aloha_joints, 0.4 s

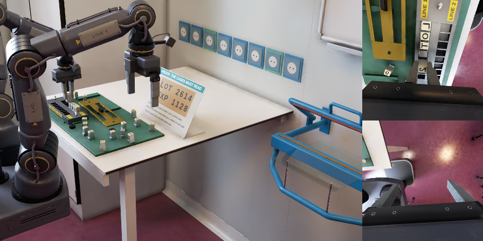R joints 27 -7 10 71 -19 109 -24, 294 -421 338, 0 0 -100, 0 -100 0, 110. L joints 2 10 -9 107 -21 61 -92, 392 326 79, 0 0 -100, -100 0 0, 17. Torso joints 510. Base. Camera -364 -1476 818, 55 73 -41, 80 -60 1
[0.042, 0.172, -0.162, 1.861, -0.362, 1.068, -1.604, 0.16, 0.468, -0.121, 0.169, 1.244, -0.330, 1.895, -0.424, 1.00, 0.510, 0.000, 0.000, 0.000]

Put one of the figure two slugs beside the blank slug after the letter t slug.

[0.052, 0.194, -0.168, 1.887, -0.367, 1.015, -1.601, 0.09, 0.468, -0.121, 0.170, 1.244, -0.330, 1.895, -0.424, 1.00, 0.510, 0.000, 0.000, 0.000]
